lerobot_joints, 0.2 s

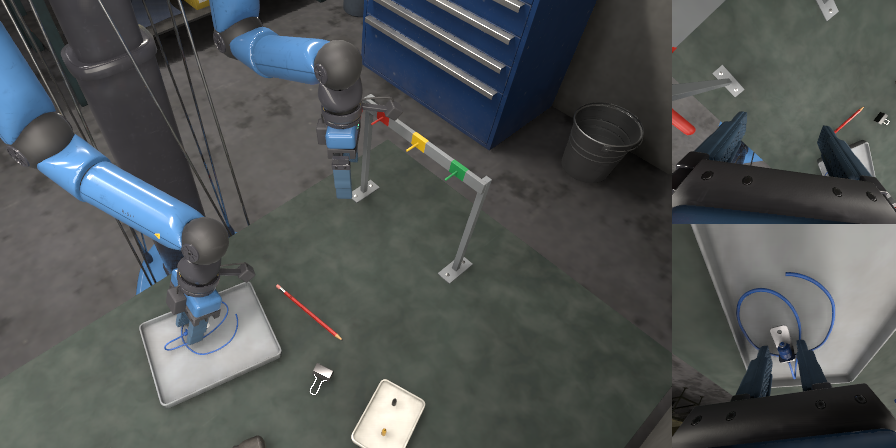R joints -24 0 82 -18 -91 116, 397 -148 22, 0 -35 -94, 100 -1 0, 34. L joints 3 -11 125 0 -106 -137, 383 229 182, 14 0 -99, 70 -70 10, 94. Torso joints 809. Camera 894 -196 883, -48 38 -79, 61 79 1
{"right_j1.pos": -24.5, "right_j2.pos": 0.3, "right_j3.pos": 81.9, "right_j4.pos": -18.3, "right_j5.pos": -91.0, "right_j6.pos": 116.3, "right_grip.pos": 36, "left_j1.pos": 2.6, "left_j2.pos": -11.1, "left_j3.pos": 124.6, "left_j4.pos": 0.2, "left_j5.pos": -105.6, "left_j6.pos": -137.2, "left_grip.pos": 100, "t1.pos": 809.0}

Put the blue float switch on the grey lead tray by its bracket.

{"right_j1.pos": -24.2, "right_j2.pos": -1.0, "right_j3.pos": 88.5, "right_j4.pos": -18.1, "right_j5.pos": -95.6, "right_j6.pos": 115.0, "right_grip.pos": 37, "left_j1.pos": 2.6, "left_j2.pos": -11.1, "left_j3.pos": 124.7, "left_j4.pos": 0.2, "left_j5.pos": -105.6, "left_j6.pos": -137.2, "left_grip.pos": 100, "t1.pos": 808.9}
